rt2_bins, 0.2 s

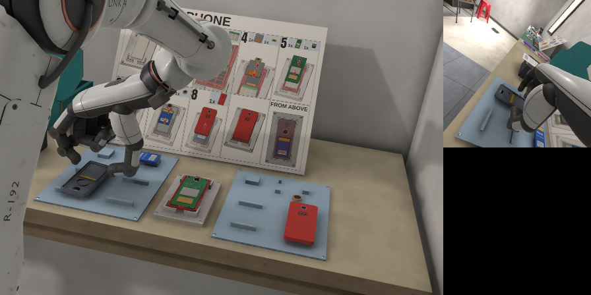R 591 71 30, 1 12 -99, 6 99 12, 30, tips 23 31 156, 23 102 158, 9 62 105, -14 57 93, -30 56 84. Base. Camera -205 -249 486, 90 11 -42, 17 -98 10

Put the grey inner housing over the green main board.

0 127 133 120 126 129 130 199 128 128 128 128 128 128 128 128 128 128 128 128 128 128 128 128 128 128
